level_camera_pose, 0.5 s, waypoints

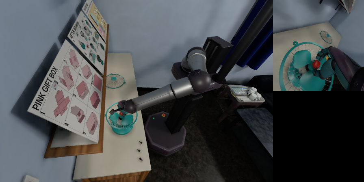R -44 776 519, 0 100 0, -40 0 92, 40, tips 15 19 124, 24 74 125, 6 74 126, -10 40 66, -21 39 60. Base. Camera 957, 5 73 69, 100 -8 0
R489694380500600500460500592040t500500500i500500500m500500500r500500500l500500500 B500500500

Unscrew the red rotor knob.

R489694380500600500456500590029t500505500i500495500m500495500
